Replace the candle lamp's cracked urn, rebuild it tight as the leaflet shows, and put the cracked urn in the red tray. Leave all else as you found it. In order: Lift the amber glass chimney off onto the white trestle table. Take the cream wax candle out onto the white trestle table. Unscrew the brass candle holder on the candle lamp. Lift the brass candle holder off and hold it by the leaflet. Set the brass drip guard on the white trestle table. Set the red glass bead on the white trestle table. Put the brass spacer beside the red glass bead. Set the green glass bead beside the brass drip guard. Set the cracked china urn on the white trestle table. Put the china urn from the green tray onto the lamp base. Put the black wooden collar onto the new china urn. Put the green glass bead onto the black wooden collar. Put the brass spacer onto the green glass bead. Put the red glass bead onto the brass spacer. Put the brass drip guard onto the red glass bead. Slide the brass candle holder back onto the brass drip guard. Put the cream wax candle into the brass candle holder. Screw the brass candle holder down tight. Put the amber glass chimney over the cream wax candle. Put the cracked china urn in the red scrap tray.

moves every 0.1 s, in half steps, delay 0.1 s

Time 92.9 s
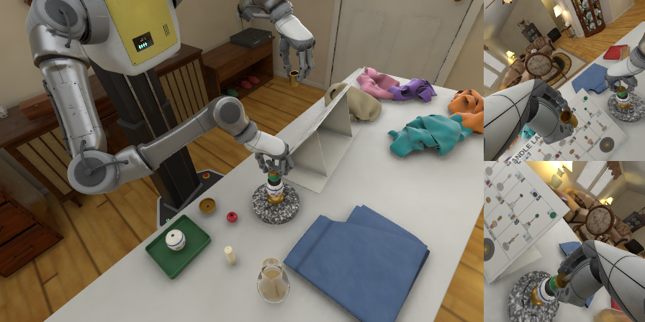C545 R510632373500600500597500475027t515526634i526569636m507569636r489543572e402596352 L531584421500600500434500575020t516468634i525429635m507432635r489453560e541541526

Rt502515497i499496498m500496497r500500497 Lt493482494
Rt501514497r500500497 Lt493482494
Rt501512497i499494498r500500497 Lt493482494
Rt501512497m499494498r500500497 Lt493482494
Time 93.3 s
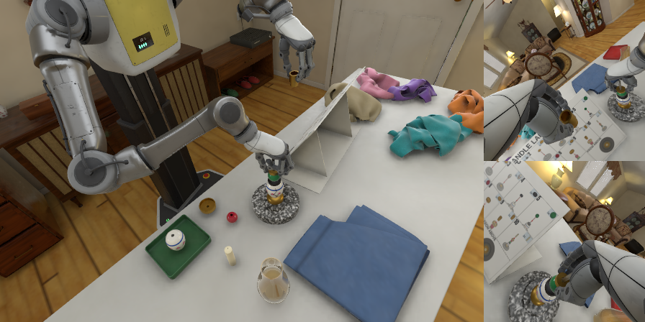C545 R510632373500600500597500475025t515529634i526570636m507571635r489543569e402596352 L531584421500600500434500575020t516468634i525429635m507432635r489453560e541541526

Rt501512497r500500497 Lt493482494
R498488500t501512497r500500497 Lt493482494
R498468500t501512497r500501497 Lt493482494
R498448502t501512497r500501497 Lt493482494
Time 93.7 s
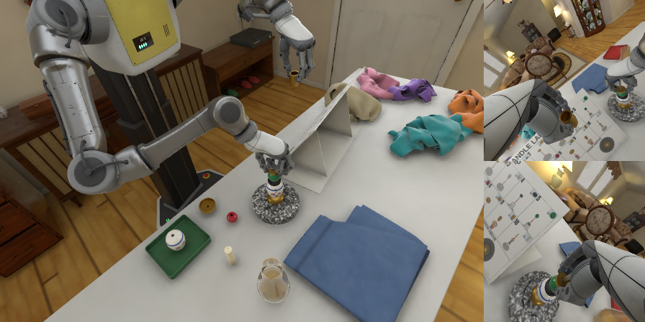C545 R510630373500600500597500475025t515529634i526570635m506570635r489544565e402595351 L531584421500600500434500575020t516468634i525429635m507432635r489453560e541541526

R498436502t501512497m500495498r500501497 Lt493482494
R498430500t501512497r500501498 Lt493482494
R498424498t501512497 Lt493482494
R491440489t500512497r500502499 Lt493482494
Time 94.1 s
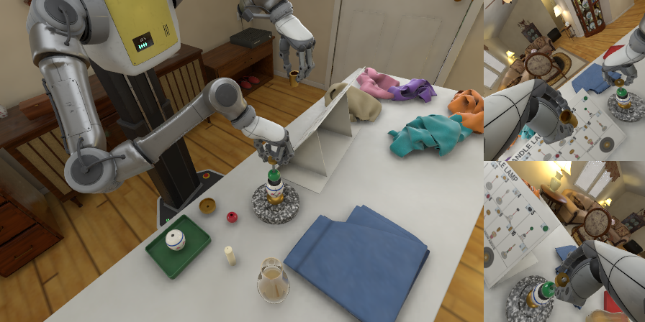C545 R510616373500600500597500475025t515529634i526570635m506570635r489545561e406590347 L531584421500600500434500575020t516468634i525429635m507432635r489453560e541541526

R474482468t500512497 Lt493482494
R461526451t500512497e445494480 Lt493482494
R453558450502500500500t500512497 Lt493482494
R449574456t500512497 Lt493482494
